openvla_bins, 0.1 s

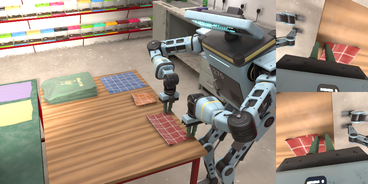R 179 112 1571, -5 88 48, 91 -16 38, 21. L 283 224 1375, -3 87 49, -91 17 -37, 21. Base. Camera 1693, -2 -86 -50

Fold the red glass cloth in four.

130 125 128 129 129 126 53 130 125 127 129 129 126 56 128 128 128
